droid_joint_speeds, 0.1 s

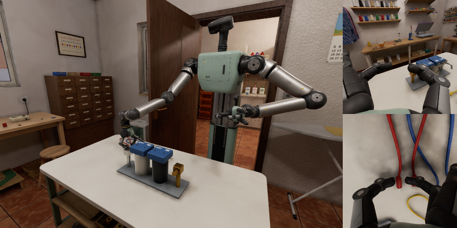R joints 42 4 17 37 56 -80 123, 590 -396 16, -10 2 -99, -97 23 10, 19, tips 0 -19 129, 23 103 129, 0 18 130, -23 103 129. L joints -3 63 -62 137 61 -14 102, 481 225 334, 99 -17 0, -17 -97 -17, 31, tips 0 26 129, 23 -103 129, 0 -24 131, -23 -103 129. Torso joints 896. Base. Camera 1166 494 521, -73 -63 -25, -66 75 2

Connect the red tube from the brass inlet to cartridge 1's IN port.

[0.06, 0.00, 0.18, -0.23, -0.26, 0.24, 0.18, 0.85, 0.000, 0.000, 0.000, 0.000, 0.000, 0.000, 0.000, 0.000, 0.000, 0.000, 0.000, 0.000, 0.00, 0.00, 0.00, 0.00, 0.00, 0.00, 0.00, 0.75, 0.000, 0.000, 0.000, 0.000, 0.000, 0.000, 0.000, 0.000, 0.000, 0.000, 0.000, 0.000, 0.000, 0.000, 0.000, 0.00]
